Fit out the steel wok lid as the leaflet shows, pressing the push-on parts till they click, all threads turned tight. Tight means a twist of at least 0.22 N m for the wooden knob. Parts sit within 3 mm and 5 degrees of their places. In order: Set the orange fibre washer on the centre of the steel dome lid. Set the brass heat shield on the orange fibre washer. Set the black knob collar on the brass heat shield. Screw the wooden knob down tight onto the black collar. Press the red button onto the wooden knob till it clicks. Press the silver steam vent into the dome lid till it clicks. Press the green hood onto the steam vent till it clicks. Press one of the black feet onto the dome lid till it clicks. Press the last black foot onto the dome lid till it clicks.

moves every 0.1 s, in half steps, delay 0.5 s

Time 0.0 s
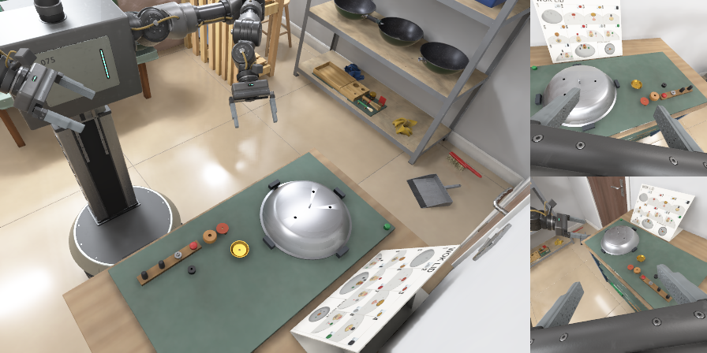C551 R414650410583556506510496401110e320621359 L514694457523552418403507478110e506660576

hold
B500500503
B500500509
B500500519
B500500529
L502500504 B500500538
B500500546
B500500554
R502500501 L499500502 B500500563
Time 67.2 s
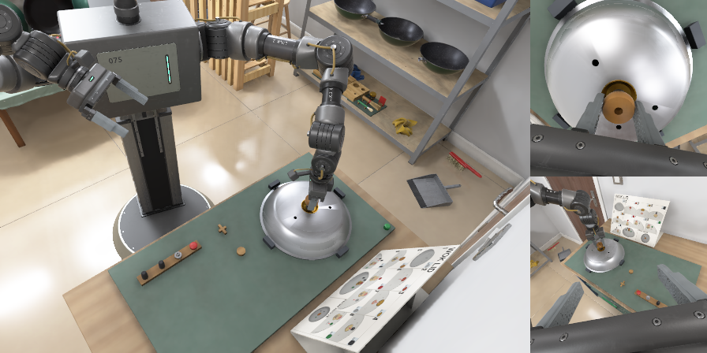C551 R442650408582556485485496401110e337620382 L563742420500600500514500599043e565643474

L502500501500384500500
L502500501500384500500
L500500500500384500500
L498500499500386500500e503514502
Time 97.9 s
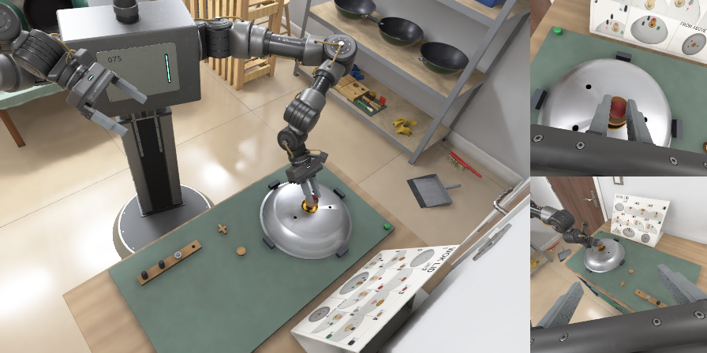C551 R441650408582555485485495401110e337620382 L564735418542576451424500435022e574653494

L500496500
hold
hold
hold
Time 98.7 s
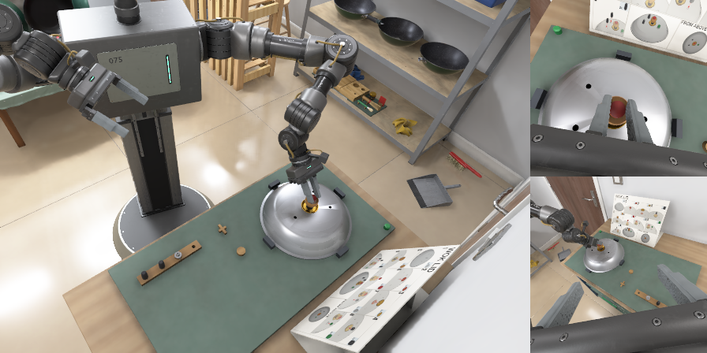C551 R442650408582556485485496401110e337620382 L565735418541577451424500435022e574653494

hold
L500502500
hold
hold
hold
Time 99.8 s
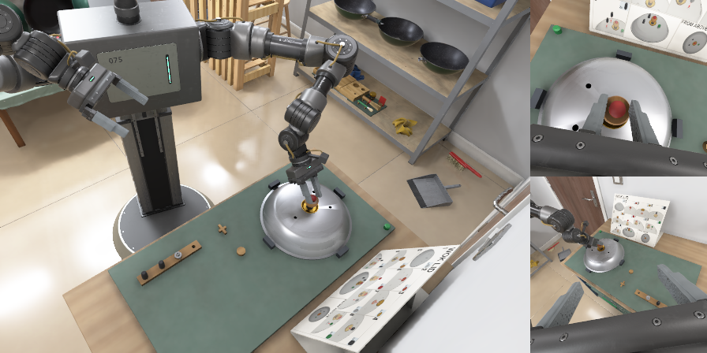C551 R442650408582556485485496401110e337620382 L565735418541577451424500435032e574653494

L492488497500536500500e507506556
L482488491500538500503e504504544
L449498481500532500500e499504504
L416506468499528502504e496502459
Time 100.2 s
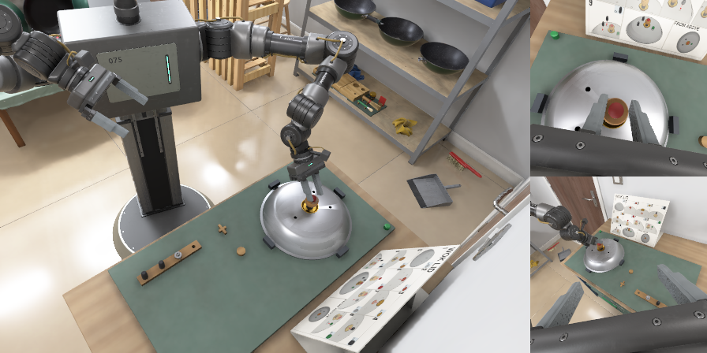C551 R442650408582556485485496401110e337620382 L565732418538577449419500441032e575652499

L396514457499524502500e491500427
L392516456500524500500e485502418
L394516458500524500500e481504417
L394514461500524500500e477506416
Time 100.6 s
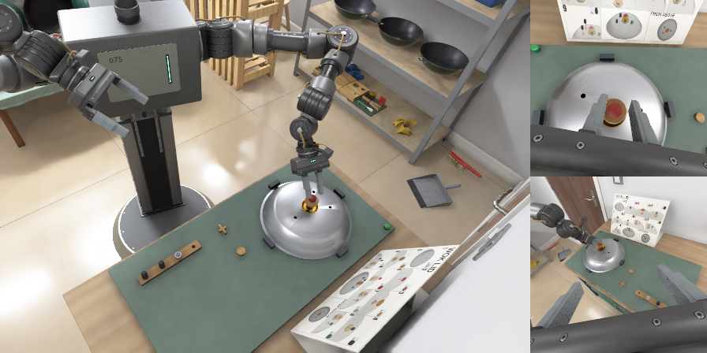C551 R442650408582556485485496401110e337620382 L563729418524577442407500462032e576653509

L395512462499524502500e474504416
L395514462499524502504e469506415
L397516460500524500500e463508418
L397514460500522500505e458512417
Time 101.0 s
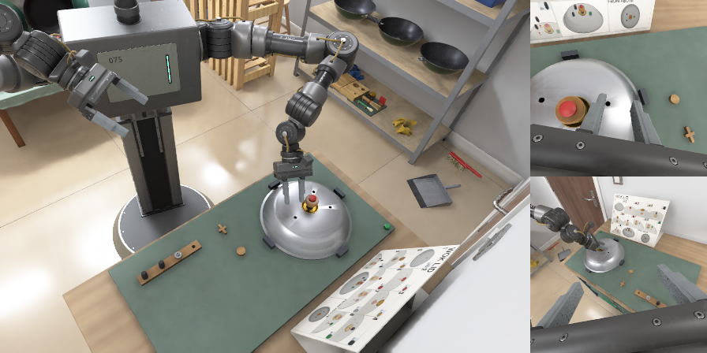C551 R442650408582556485485496401110e337620382 L544731410513577438402500480036e574653497

L394514461500522500500e451514419
L394514461497522500506e450514418
L397518463499520502500
L398520461500516500500
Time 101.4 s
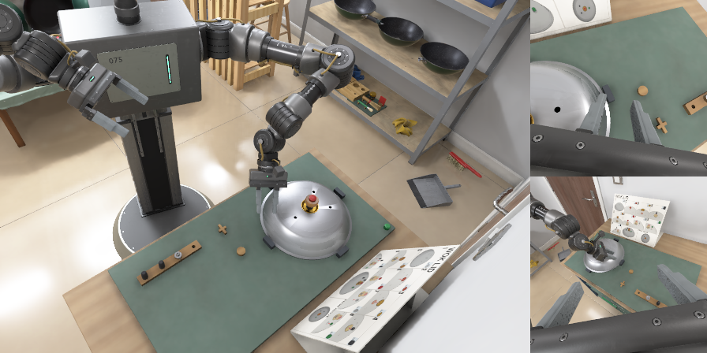C551 R442650408582556485485495401110e337620382 L523734402502577436400500497036e569654479

L397522463500512500500
L397526463
L403530465e418526426
L409532467500496500500e412526431
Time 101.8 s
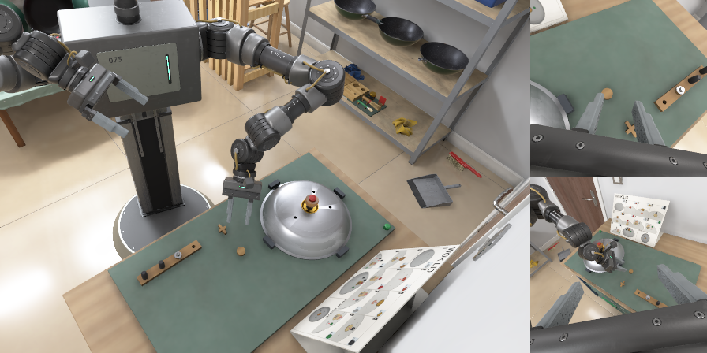C551 R442650408582556485485496401110e337620382 L501737393492577437401500513042e559657462

L421530471500494500500e415524444
L434526477497492500500e429522455
L457518484497494500500e450518474
L473512492500496500500
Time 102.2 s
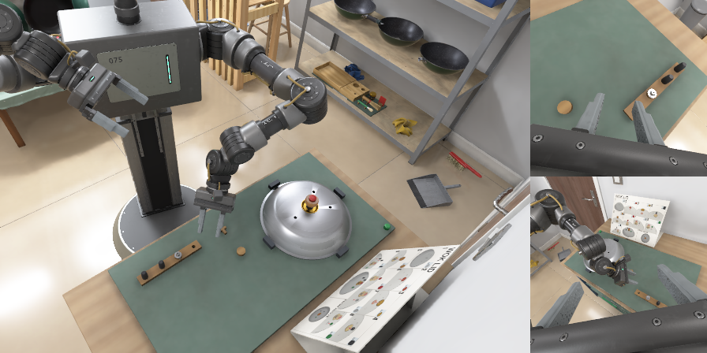C551 R442650408582556485485495401110e337620382 L480742385487577438402500521042e545661446

L490504497
L497500500500498500500
hold
L500500500
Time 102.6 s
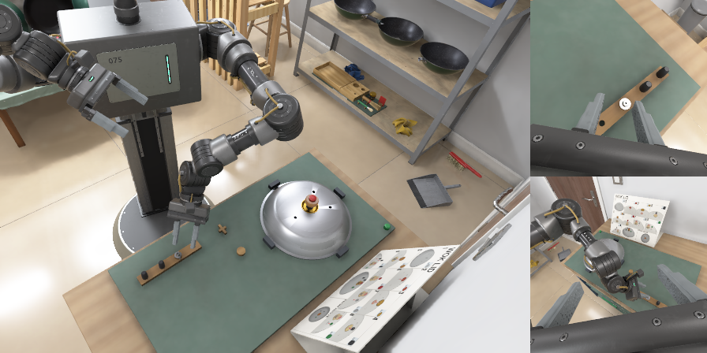C551 R442650408582556485485496401110e337620382 L464749379489577437402500518042e528666434

hold
L500504497500500500490
L499510494
L499520492500500500479
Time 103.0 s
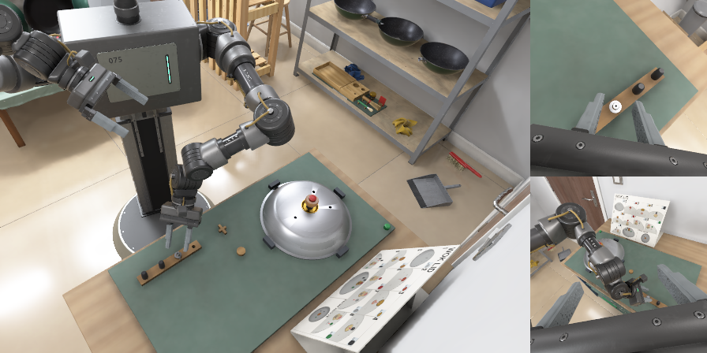C551 R442650408582556485485496401110e337620382 L460750378490577437401500515042e524668432

L499530492
L499532492
L500526497
L500514500
hold
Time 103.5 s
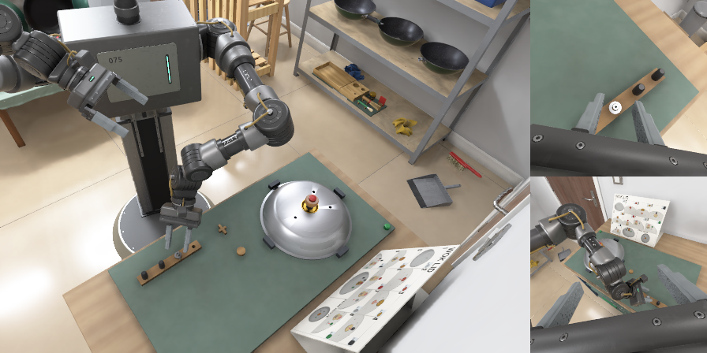C551 R442650408582556485485496401110e337620382 L460751377490577436401500515040e524669431

hold
L500500500500500500478
hold
hold
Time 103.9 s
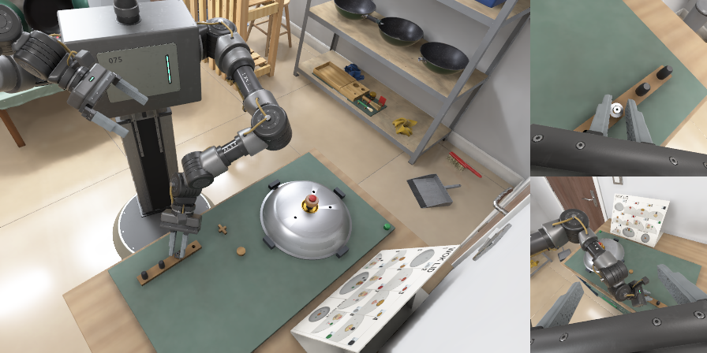C551 R442650408582556485485496401110e337620382 L460757376490577437401500515021e523673432

hold
hold
hold
L502492501
L503480502
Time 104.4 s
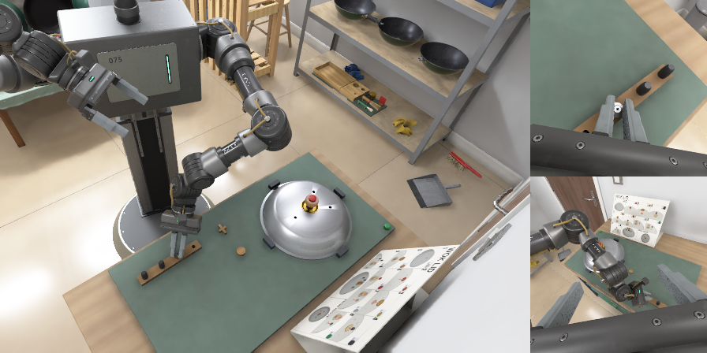C551 R442650408582556485485496401110e337620382 L460757376490577436401500515011e523674432

L521468509500496500500
L544464519500490500500
L569462531500482500500
L586466539500478500500e547462524
L599470542500476500500
L602478544501476498500
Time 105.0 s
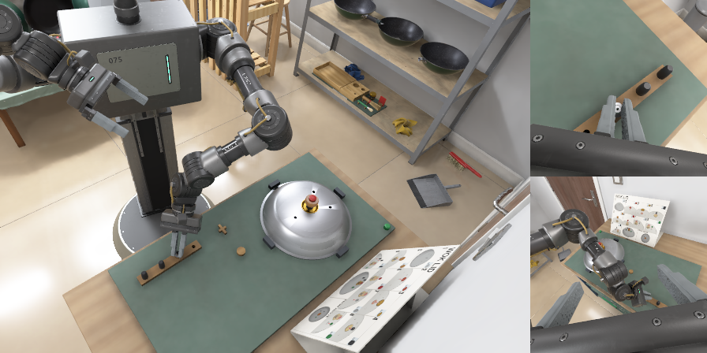C551 R442650408582556485485496401110e337620382 L460756376490577436401500515010e523673432

L606480547501474498500
L604480545500474500500
L604482545500474500500e554474547
L606482547501474498500e552472551
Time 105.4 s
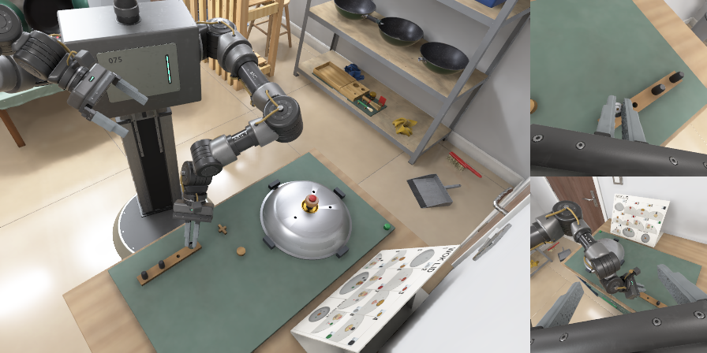C551 R442650408582556485485496401110e337620382 L473748382497576436400500505010e532666436

L603480547501476498500e551470555
L604480548501476498500e553474562
L604482548500476500500e556478569
L604480545500474500500
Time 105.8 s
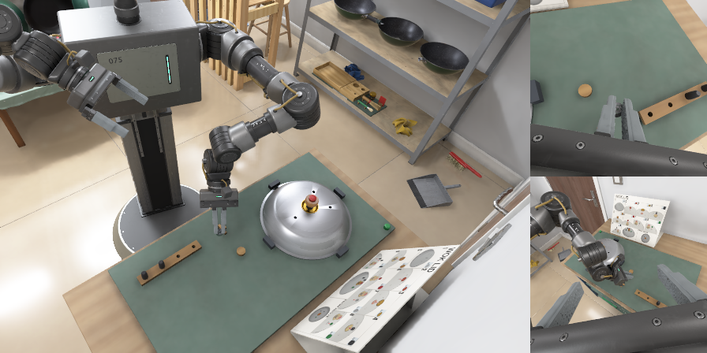C551 R442650408582556485485496401110e337620382 L493744391508576436401500487010e544661444

L604488548500474500500
L601494546500476500500
L589506542501478498500
L571514532501482498500
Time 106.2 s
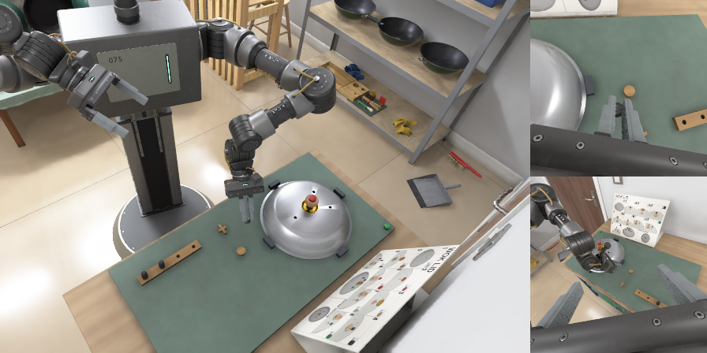C551 R442650408582556485485496401110e337621382 L515740401519577439404500470010e555656456

L547516521500488500500
L529512512500492500500
L514506505
hold
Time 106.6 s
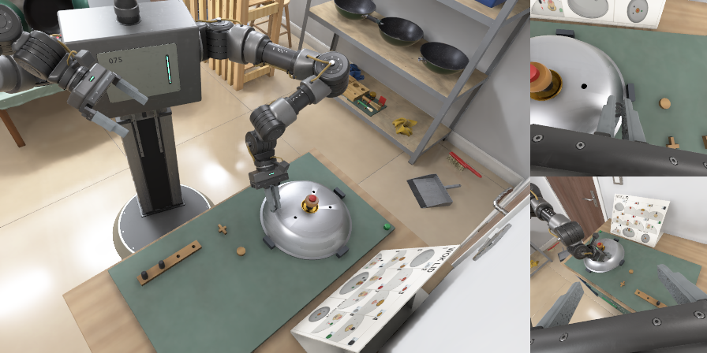C551 R442650408582556485485496401110e337620382 L535737410529577443411500454010e566654473

hold
hold
L506500489e500496497
L513502480e500496500
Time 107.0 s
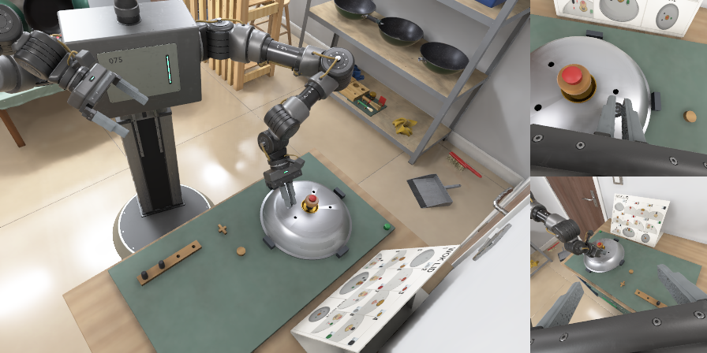C551 R442650408582556485485496401110e337620382 L546740415535577446416500446010e570656482

L518502471
L519504469
L515506474
L511506483
L503508492
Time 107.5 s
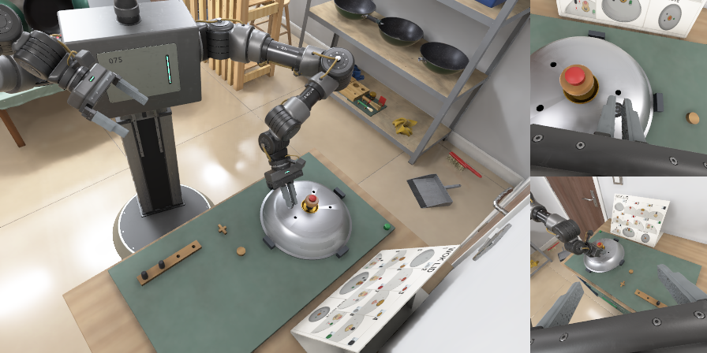C551 R442650408582556485485496401110e337620382 L547740415535577446416500445010e570656482

L501512498
L500516500
L500518500
L500520500
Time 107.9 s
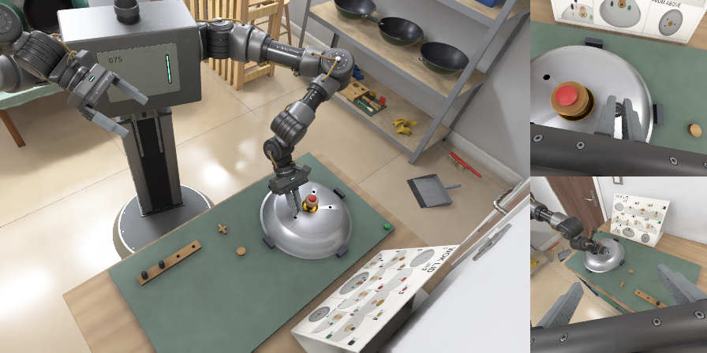C551 R442650408582556485485496401110e337620382 L551741409535577447416500445010e570657482

L501520498
L501524498
L502528497
L502528497
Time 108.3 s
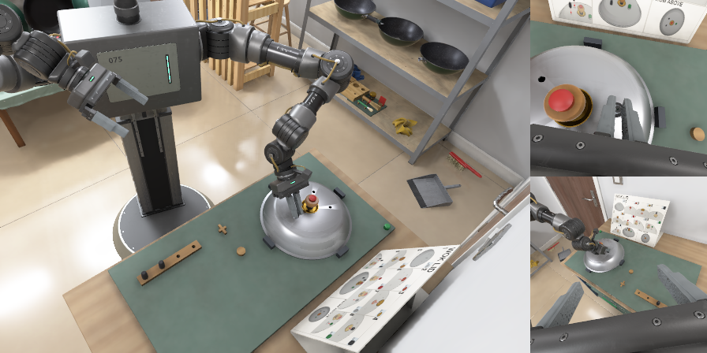C551 R442650408582556485485496401110e337620382 L552744408535577446416500445010e570659482

hold
hold
L501514498
L500506500
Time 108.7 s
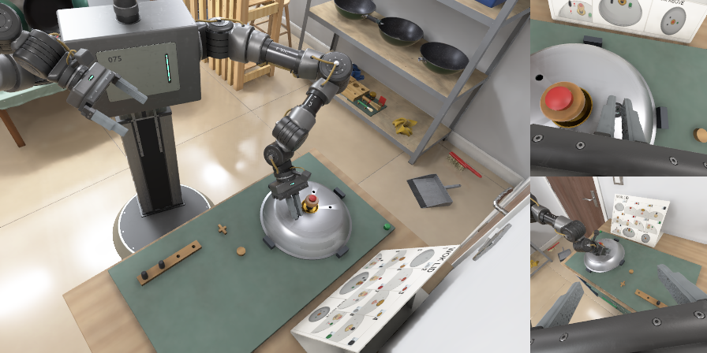C551 R441650409582555485485495401110e337620382 L552745408536576445416500445011e570661482

L499500502
L499496502
hold
hold
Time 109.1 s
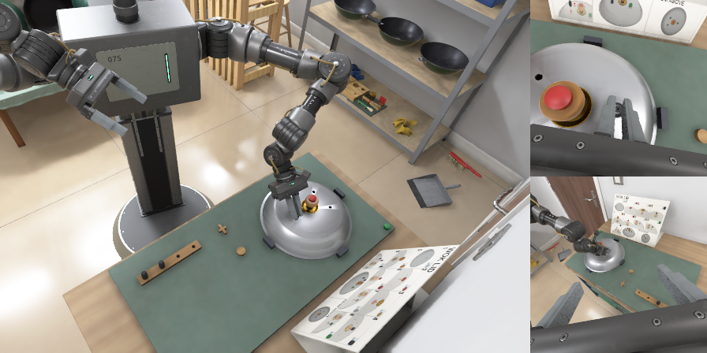C551 R441650409582555485485495401110e337620382 L552746408536575445417500445010e570661482

hold
hold
L498500499
L498502499500500500511
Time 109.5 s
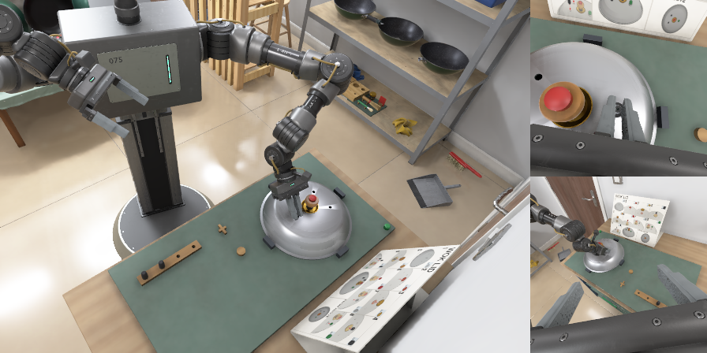C551 R442650408582556485485496401110e337620382 L552746408535577446416500445010e570661482

hold
hold
hold
hold
hold
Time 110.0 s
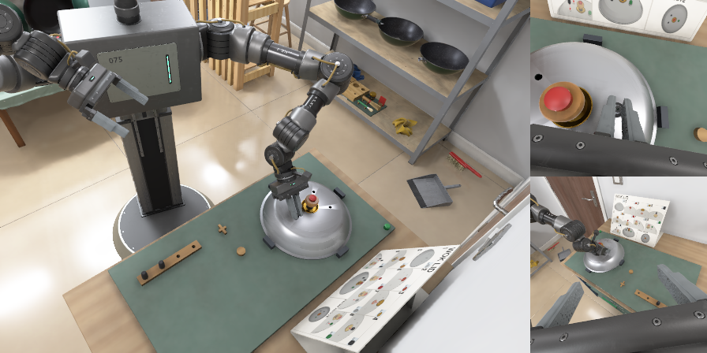C551 R442650408582556485485496401110e337620382 L552746408535577446416500445010e570661482

L500490503
L502478501500500500503
L500452500498496499500e496466492
L504436501498494499506e495450491
L532430502498490499500
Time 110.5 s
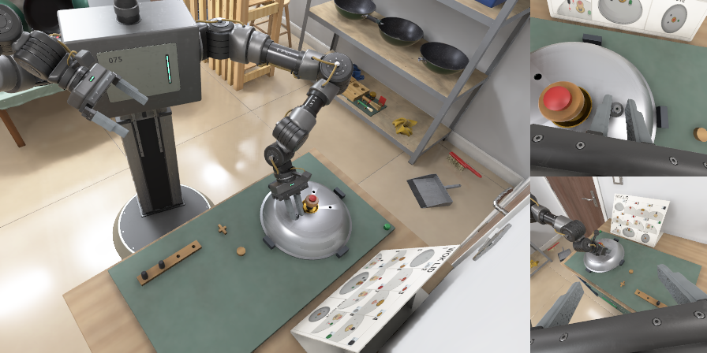C551 R442650408582556485485496401110e337620382 L552746408535577446416500445021e570661482

L566438503500486500504
L595460505500484500500
L611486508498486499503
L618500508498488499500
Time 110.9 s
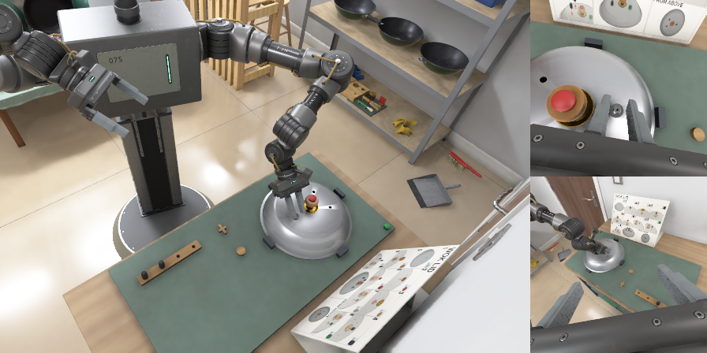C551 R442650408582556485485496401110e337620382 L552741408536576446417500445024e570658482

L618500505498488499503e513508548
L616500507498488499500
L615502506500488497503
L613510507500488497500
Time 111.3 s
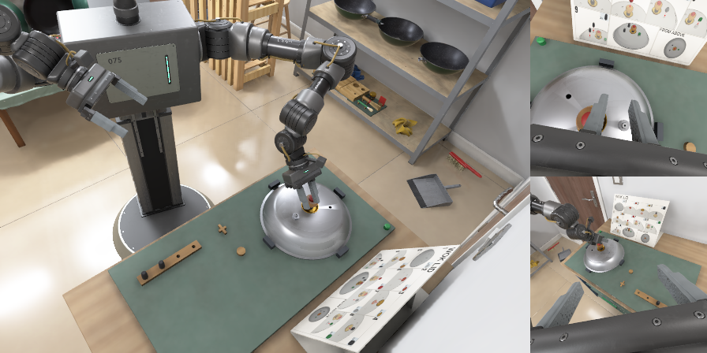C551 R441650408582556485485496401110e337620382 L563729409540576449422500438031e572650488

L613520507498486499500
L611534508497486498500
L605546505497486498503e496522482
L595560505498486499500
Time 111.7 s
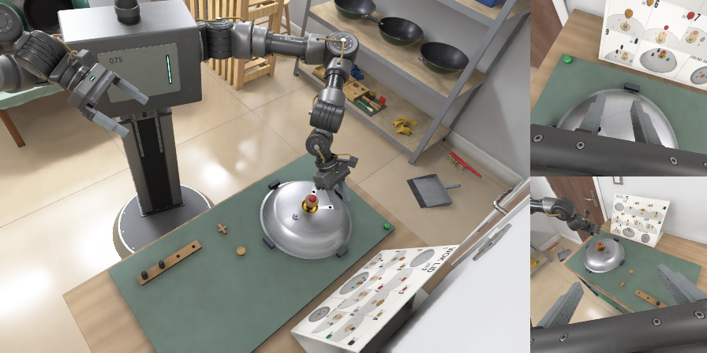C551 R442650408582556485485496401110e337620382 L587729410545575452428500431037e575653499

L586568504498486499500
L568572504500490497500
L553564503500492497500
L533548503498494499500
